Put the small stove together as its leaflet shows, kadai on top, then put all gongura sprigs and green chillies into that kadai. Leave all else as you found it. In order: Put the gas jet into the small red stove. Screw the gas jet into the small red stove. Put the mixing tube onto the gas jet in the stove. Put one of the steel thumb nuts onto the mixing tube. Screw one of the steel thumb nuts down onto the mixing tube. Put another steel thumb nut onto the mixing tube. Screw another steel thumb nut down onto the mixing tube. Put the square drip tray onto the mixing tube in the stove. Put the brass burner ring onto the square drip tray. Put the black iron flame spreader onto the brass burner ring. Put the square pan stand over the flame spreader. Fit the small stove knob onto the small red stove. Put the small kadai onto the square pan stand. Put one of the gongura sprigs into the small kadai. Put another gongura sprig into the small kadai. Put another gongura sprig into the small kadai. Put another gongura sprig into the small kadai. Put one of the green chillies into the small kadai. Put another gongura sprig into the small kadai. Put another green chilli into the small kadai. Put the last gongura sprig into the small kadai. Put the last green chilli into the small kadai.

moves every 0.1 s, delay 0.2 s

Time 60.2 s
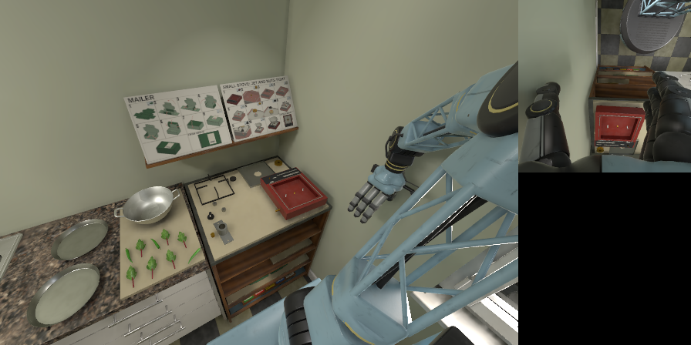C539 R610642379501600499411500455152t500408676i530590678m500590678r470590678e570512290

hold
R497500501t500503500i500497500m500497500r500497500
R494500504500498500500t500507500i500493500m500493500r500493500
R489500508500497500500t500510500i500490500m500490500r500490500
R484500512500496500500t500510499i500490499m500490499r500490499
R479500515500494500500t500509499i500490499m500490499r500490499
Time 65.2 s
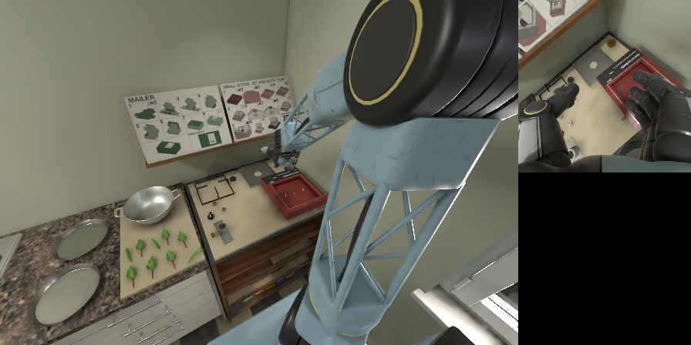C539 R518628437496570571596523482089t500442676i530555678m500555678r470555678e537507299

R474500498501471488500e498501503
R476500497501471488500e499501505
R477500497500471488500e499501506
R479500497500470489500e499501508
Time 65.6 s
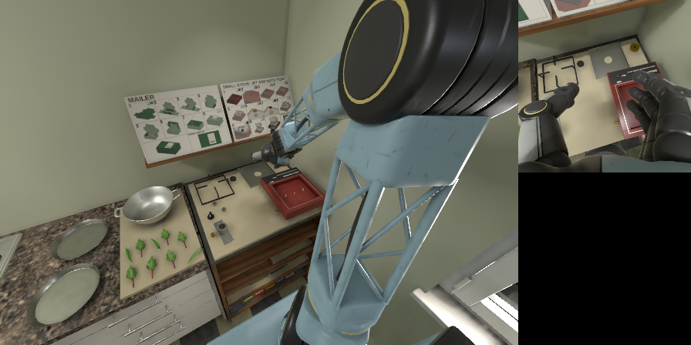C539 R507628436480571568597506523089t500442676i530555678m500555678r470555678e536507300

R483500497500470488500e500502509
R487500497500471488500e500502510
R491500497500472488500e500502510
R495499496500472488500e499502511
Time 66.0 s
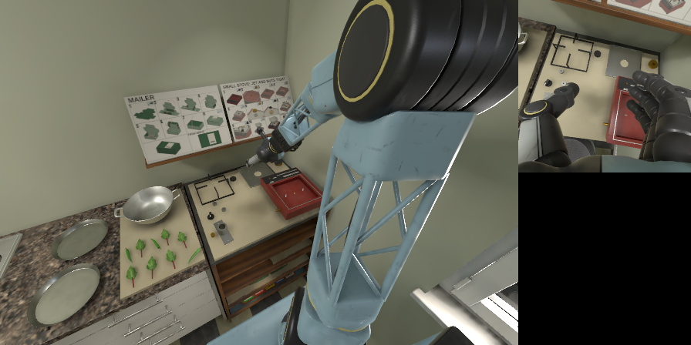C539 R498628434466575556578489561089t500442676i530555678m500555678r470555678e535507303

R500500496499473487500e499502511
R505501495498474487500e499503512
R509502495497475487500e498503511
R512501495497477486500e497503511
